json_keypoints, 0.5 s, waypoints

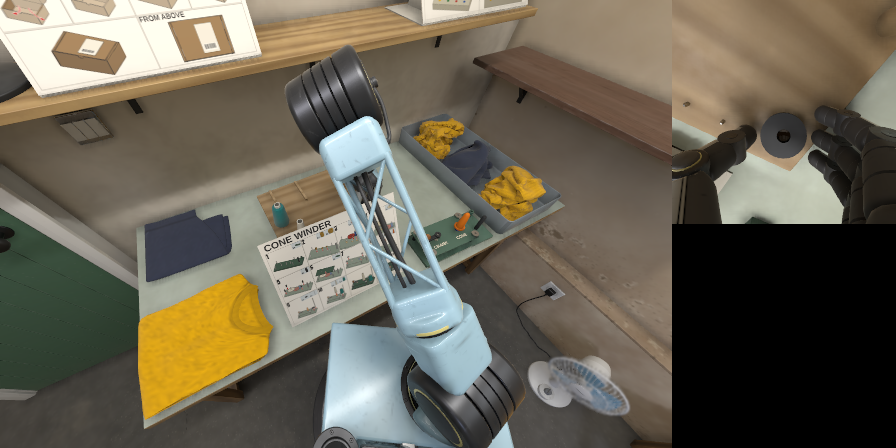R 702 154 818, -3 -5 -100, 89 -46 -1, 65, tips 0 -45 175, 30 43 178, 0 43 178, -30 43 178. Base. Camera 13 210 1596, 59 5 -81, 9 -100 0
{"arm": {"points": [705.3, 159.2, 937.6, 663.8, 172.9, 818.1, 739.2, 134.2, 817.5], "thumb": [0.0, -44.8, 175.4], "index": [30.3, 43.3, 177.9], "middle": [0.0, 43.3, 177.8], "ring": [-30.3, 43.0, 178.0]}, "base": [0.0, 0.0, 0.000]}

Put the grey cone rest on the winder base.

{"arm": {"points": [705.2, 160.4, 937.3, 671.0, 169.0, 817.6, 731.9, 138.5, 817.4], "thumb": [0.0, -36.9, 175.5], "index": [30.3, 34.4, 178.0], "middle": [0.0, 33.5, 177.9], "ring": [-30.3, 33.7, 178.0]}, "base": [0.1, 0.0, 0.001]}
